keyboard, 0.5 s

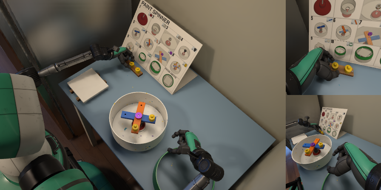R 121 923 366, -61 77 21, 32 0 95, 27, tips 15 18 124, 15 75 125, 6 43 74, -10 40 66, -22 39 60. L -56 1060 870, 57 80 -20, -34 0 -94, 23, tips 15 -20 124, 15 -73 125, 7 -43 74, -10 -40 66, -21 -39 60. Base. Camera 1096, 1 85 53, 100 -1 0

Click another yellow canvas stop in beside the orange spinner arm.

L> f2 x6 thumb 0 -4 0 index 0 4 0
